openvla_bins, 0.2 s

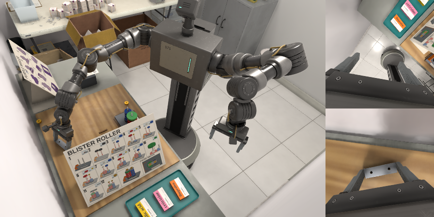R -537 187 1194, -27 82 51, -81 -48 34, 89. L 260 142 937, -8 66 75, -86 -42 28, 110. Base. Camera 1090, 8 -66 -75

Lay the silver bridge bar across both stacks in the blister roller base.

145 114 123 128 131 131 184 128 128 128 128 128 128 255 128 128 128
